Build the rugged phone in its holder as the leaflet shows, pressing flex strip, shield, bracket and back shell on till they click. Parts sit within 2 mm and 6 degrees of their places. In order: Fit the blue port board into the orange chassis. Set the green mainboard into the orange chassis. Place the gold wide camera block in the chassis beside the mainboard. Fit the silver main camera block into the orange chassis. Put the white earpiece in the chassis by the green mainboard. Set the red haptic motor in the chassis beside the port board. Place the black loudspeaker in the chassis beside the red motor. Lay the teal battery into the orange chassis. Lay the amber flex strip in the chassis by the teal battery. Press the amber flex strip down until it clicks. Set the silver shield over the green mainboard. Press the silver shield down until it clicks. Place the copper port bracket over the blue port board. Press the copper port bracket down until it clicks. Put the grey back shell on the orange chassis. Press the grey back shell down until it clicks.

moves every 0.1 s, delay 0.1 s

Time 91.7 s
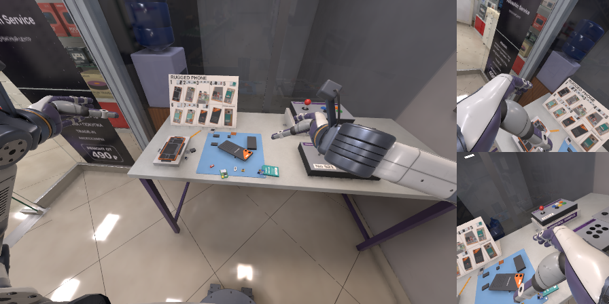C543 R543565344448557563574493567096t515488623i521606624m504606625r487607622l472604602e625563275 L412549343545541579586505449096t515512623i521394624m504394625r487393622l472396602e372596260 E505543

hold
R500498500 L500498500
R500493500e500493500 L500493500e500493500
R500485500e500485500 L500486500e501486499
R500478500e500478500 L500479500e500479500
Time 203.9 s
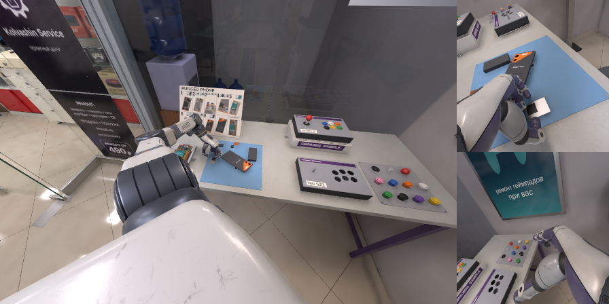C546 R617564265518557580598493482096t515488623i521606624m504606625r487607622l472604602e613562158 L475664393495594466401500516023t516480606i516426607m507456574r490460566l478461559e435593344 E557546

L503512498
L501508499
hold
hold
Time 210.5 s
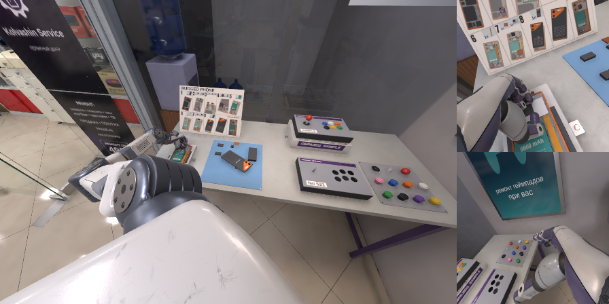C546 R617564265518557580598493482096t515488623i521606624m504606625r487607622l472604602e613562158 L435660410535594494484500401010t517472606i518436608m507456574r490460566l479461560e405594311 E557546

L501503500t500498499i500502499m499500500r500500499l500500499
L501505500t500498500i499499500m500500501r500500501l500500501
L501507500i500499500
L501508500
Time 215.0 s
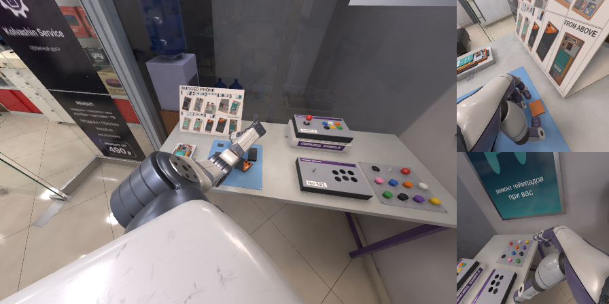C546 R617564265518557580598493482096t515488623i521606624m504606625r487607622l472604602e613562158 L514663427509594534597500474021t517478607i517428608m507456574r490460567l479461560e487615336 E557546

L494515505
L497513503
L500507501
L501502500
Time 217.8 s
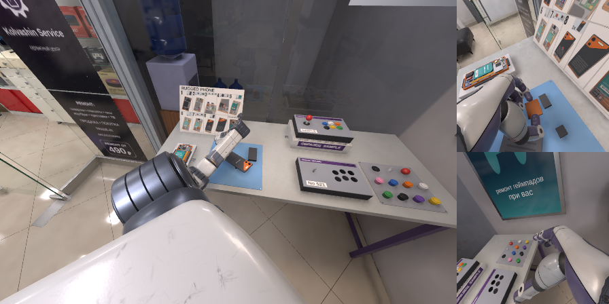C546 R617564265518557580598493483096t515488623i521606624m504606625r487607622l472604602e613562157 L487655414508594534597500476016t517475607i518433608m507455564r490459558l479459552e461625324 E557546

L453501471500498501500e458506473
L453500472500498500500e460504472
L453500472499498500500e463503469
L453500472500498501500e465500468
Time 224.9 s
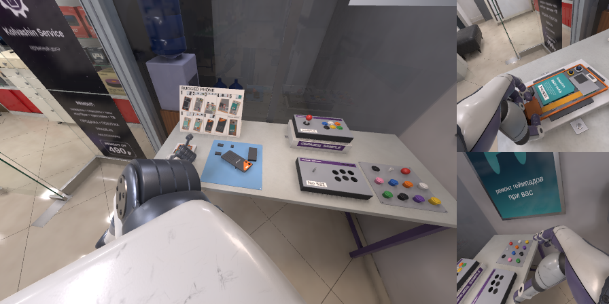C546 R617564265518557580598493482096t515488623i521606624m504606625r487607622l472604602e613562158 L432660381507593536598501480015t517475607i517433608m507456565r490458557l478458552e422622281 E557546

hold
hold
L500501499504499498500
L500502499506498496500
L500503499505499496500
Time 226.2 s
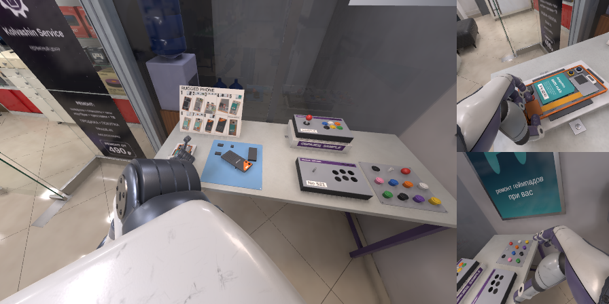C546 R617564265518557580598493482096t515488623i521606624m504606625r487607622l472604602e613562158 L432661381510590542598498481018t517477607i518431608m507456565r490458557l478458552e423623278 E557546

Li499499500m500500506r500501504l500500503
Lm500500506l500502505
Lm500500505r500500502l500500503
Lm500500504r500500502
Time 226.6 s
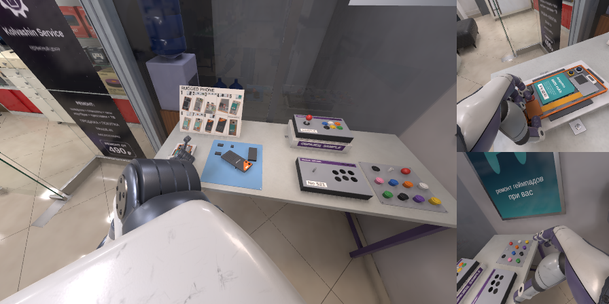C546 R617564265518557580598493482096t515488623i521606624m504606625r487607622l472604602e613562158 L432661381510590542598498481020t517478607i517429608m507456571r490459561l478460556e423623278 E557546

Lr500500502l501500502
hold
L501498500r500500502l500500501
L501497500t500494500i501505500r500501503l500501502
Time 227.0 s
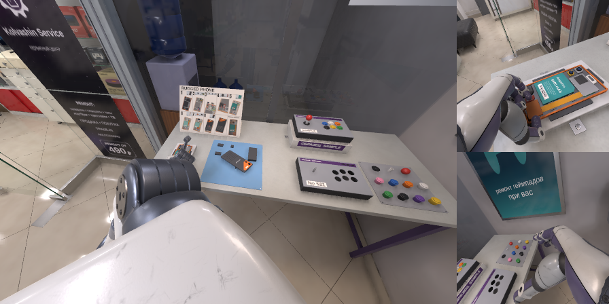C546 R617564265518557580598493482096t515488623i521606624m504606625r487607622l472604602e613562158 L432661381510590542598498481020t517478607i517429608m507456574r490459563l478460558e423623278 E557546

L500497500
Li501505500
L500500500500500501500i500505500l501500500
Li500504500
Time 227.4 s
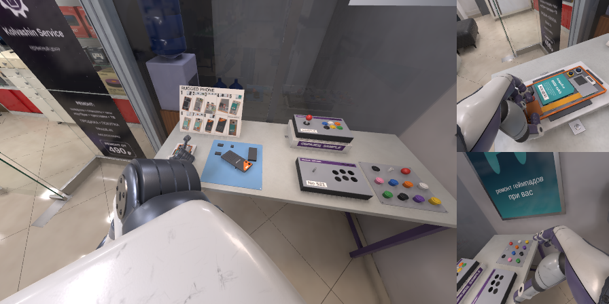C546 R617564265518557580598493482096t515488623i521606624m504606625r487607622l472604602e613562158 L432660381510590542598498481011t517472607i518435608m507456574r490460566l478461560e423623278 E557546

Lt500499500
L500500500500500501500t500497500
Lt500500499i500502499
Lt501498498i501504498m500500498r500500498l500500498
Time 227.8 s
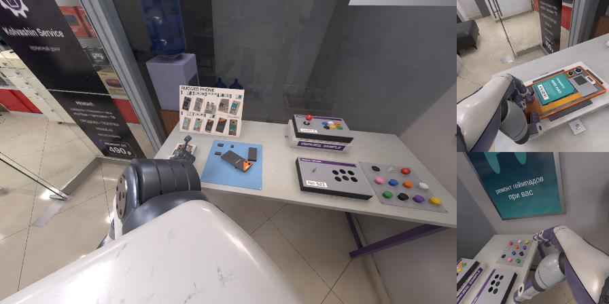C546 R617564265518557580598493482096t515488623i521606624m504606625r487607622l472604602e613562158 L432660381509590542598500481008t517470607i518438608m507456574r490460566l479461559e423623278 E557546

L500501500t500500499i500501499m499500500r500500501l500501500
L500502500t500497499i500502499m500500499r500500499l500500499
L500504501t500499501i500498501m500500501r500500501l500500501e499499501
L500506501m500500501e499499501
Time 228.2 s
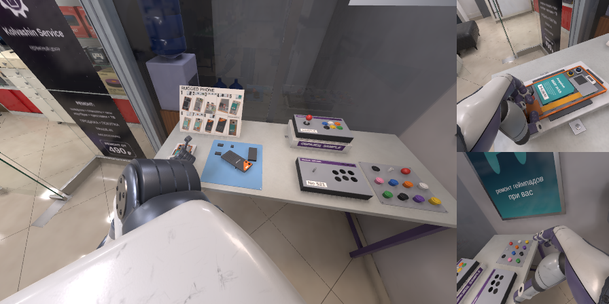C546 R617564265518557580598493482096t515488623i521606624m504606625r487607622l472604602e613562158 L432661381508590542598500481005t518468606i518440607m507456573r490460565l479461559e423623278 E557546

L500507501e500500501
L500508501500500500500e502501500
L500511502i499498501e503502500
L500513502i499498502e503502501
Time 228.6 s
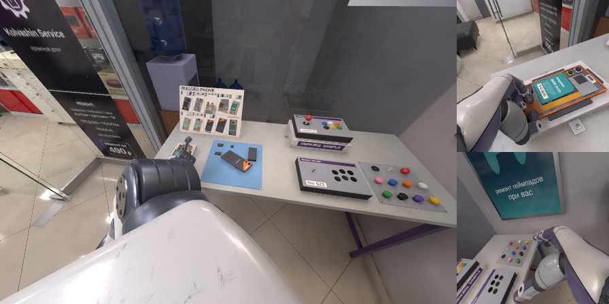C546 R617564265518557580598493482096t515488623i521606624m504606625r487607622l472604602e613562158 L432662382508590543598500481005t518468605i519439606m506456574r490460566l478461559e423623279 E557546

L500513502t499501502
Li499498503
L500509502
L499506501
L499501500t498502503
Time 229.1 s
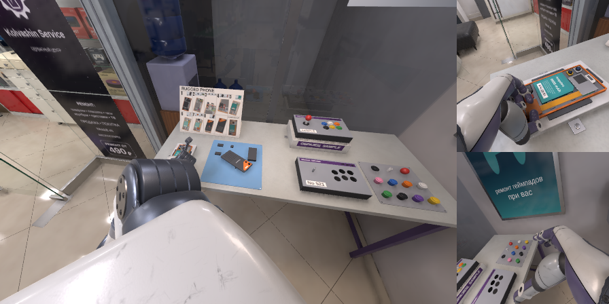C546 R617564265518557580598494482096t515488623i521606624m504606625r487607622l472604602e613562158 L432662382508590543598500481005t518467605i518439607m506456574r490460566l478461559e423623279 E557546

L499496499i499497503
L499491495
L499487491i500499500
L498487489t501500499i500501499
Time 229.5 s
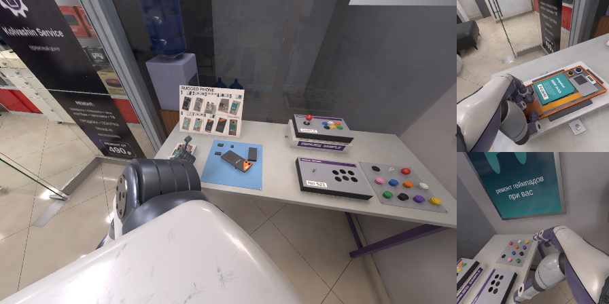C546 R617564265518557580598493482096t515488623i521606624m504606625r487607622l472604602e613562157 L432660380508590542598500481008t516469608i517436610m506456574r490460566l478461559e423623276 E557546

L498490491i500502498e494495494
L499495496t501499499
L499499499i500501499
L500500500
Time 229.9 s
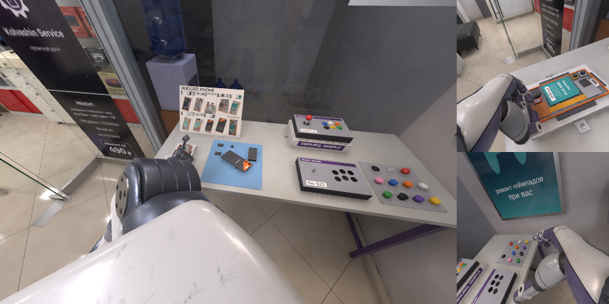C546 R617564265518557580598493482096t515488623i521606624m504606625r487607622l472604602e613562158 L431656377508590542598500481007t517469607i518437608m506456574r490460566l478461559e421622275 E557546

hold
hold
L504490501500503500500t499512501i498488500
L510481502499508501500t497518507i497478510
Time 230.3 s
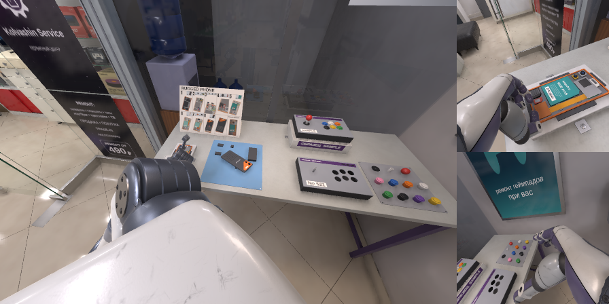C546 R617564265518557580598493482096t515488623i521606624m504606625r487607622l472604602e613562158 L432655377509590542598500480010t517471607i517435608m506456574r490460566l478461559e421621275 E557546

L527484506496522502500t498522514i496469517e483487510
L544493509493535503500t499527516i499474515e477481517
L554498510492543505500t502522511e476477525
L556500510492544506500t501515503i502494501e478476532
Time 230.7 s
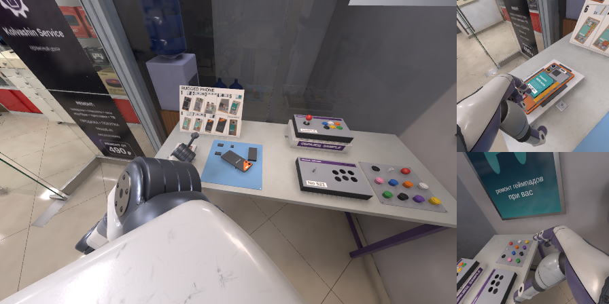C546 R617564265518557580598493482096t515488623i521606624m504606625r487607622l472604602e613562158 L448650380520594528580501441059t516502625i515401625m506456574r490460566l478461559e413614282 E557546

L557501511493545507500t499505499e482475540
L558501511494545508500i500499500e486473546
L558500511496545508500e491472551
L559500510498545508500e497470556
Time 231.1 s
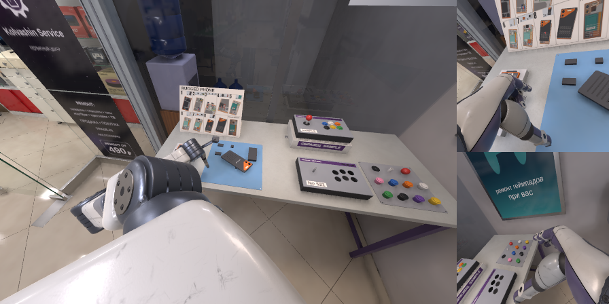C546 R617564265518557580598493482096t515488623i521606624m504606625r487607622l472604602e613562158 L472651383519598507529501404064t515507624i515399625m506456574r490460566l478461559e407604300 E557546

L560501510499545509500
L560501509500545509500
L560501509502545508500
L557503508503543508500e525462560
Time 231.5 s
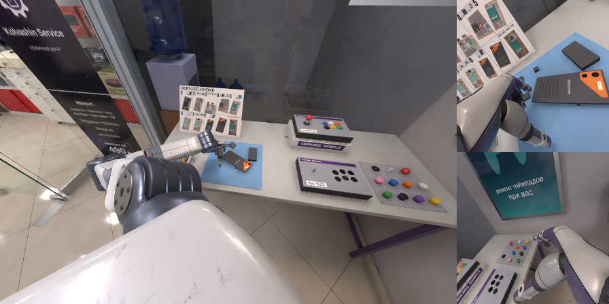C546 R617564265518557580598493482096t515488623i521606624m504606625r487607622l472604602e613562158 L496652386507600498466500406065t515507624i515399625m506456574r490460566l478461559e411591325 E557546

L544509507504533506500e525468548
L527515505503521503500
L512513502501510501500
L504506501
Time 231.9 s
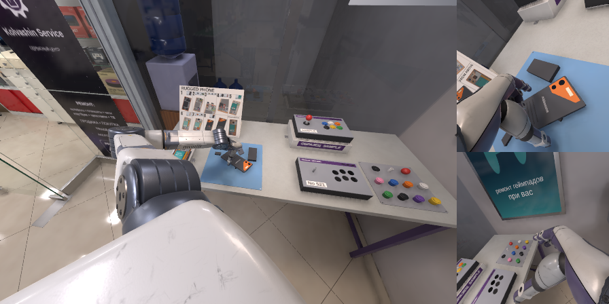C546 R617564265518557580598493482096t515488623i521606624m504606625r487607622l472604602e613562157 L509656388500600500436500423065t515507624i515399625m506456574r490460566l478461559e420582339 E557546

L500502500501501499500
hold
hold
hold
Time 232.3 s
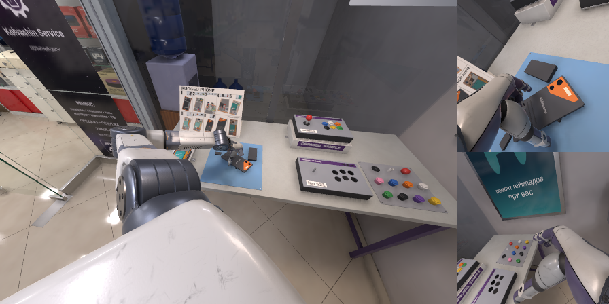C546 R617564265518557580598493482096t515488623i521606624m504606625r487607622l472604602e613562158 L509657388500600501435501424065t515507624i515399625m506456574r490460566l478461559e420583339 E557546

Lm500500501
Lt500501500i502498500m499499512
Lt500503500i506497500m498486535
Lt500504499i507496499m499463546
Li506496499m501443537
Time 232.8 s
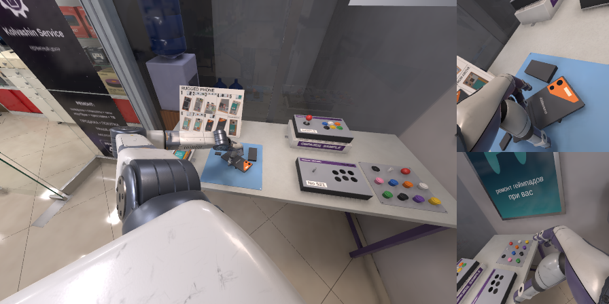C546 R617564265518557580598493482096t515488623i521606624m504606625r487607622l472604602e613562158 L509657388500600501435501424075t515510624i520397625m505444609r490460566l478461559e420583339 E557546

Lm502451516
Lt500501500
Lm501489499
Lm500496500
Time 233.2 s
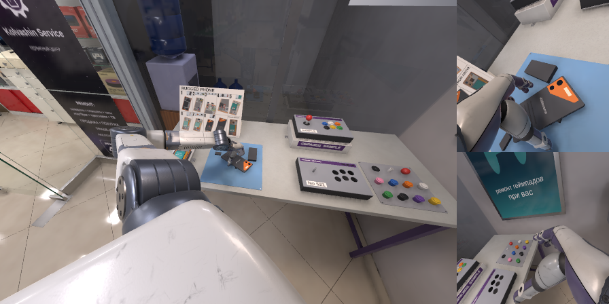C546 R617564265518557580598493482096t515488623i521606624m504606625r487607622l472604602e613562158 L509657388500600501436501424096t515512623i523394624m507396625r490460566l478461559e420583339 E557546

hold
hold
L503507505497500503500t500494501i500501500m500502500
L506515509495500505500t500491503i500503501m500503501r500500498l501500499
L506517510496500505500t500496501i500501500m500502500r500500501l501500500
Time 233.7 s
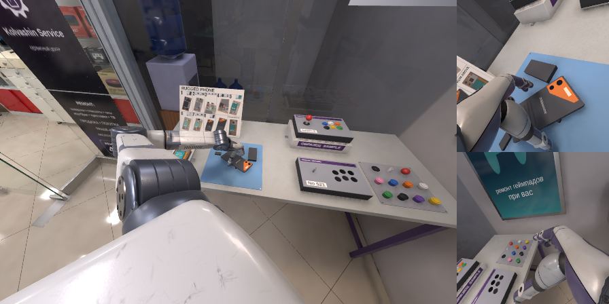C546 R617564265518557580598493482096t515488623i521606624m504606625r487607622l472604602e614562158 L510659390498600498435497424096t515509624i523395624m506395625r490460566l478461559e424583342 E557546

L504516505497500503500t500501500i500503501m500503500r500500501
L501509502l500500501
L500503500m500502500
hold
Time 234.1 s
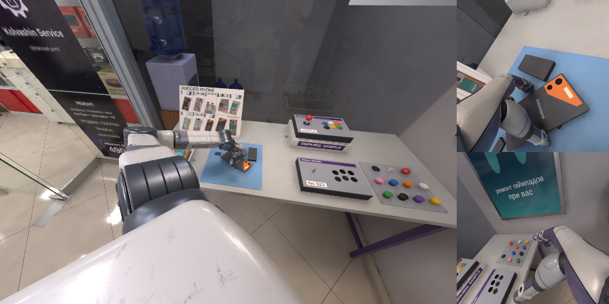C546 R617564265518557580598493482096t515488623i521606624m504606625r487607622l472604602e613562158 L511663392494600495436492424095t515508624i523398625m507397625r490460566l479461560e426586343 E557546

Lt500495500i501505500m500506500
hold
Lt500495500i500504500
Lt500496500i500504500m500506501
